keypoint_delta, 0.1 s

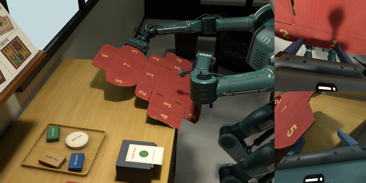R -76 806 1450, -61 43 -67, -74 -1 67, 110. L 242 859 1169, -6 100 1, 23 0 97, 110. Base. Camera 1644, -2 57 82, 100 3 0

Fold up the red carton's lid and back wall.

R492505482505494495500493490 L500500500499499496501500505 B500500500
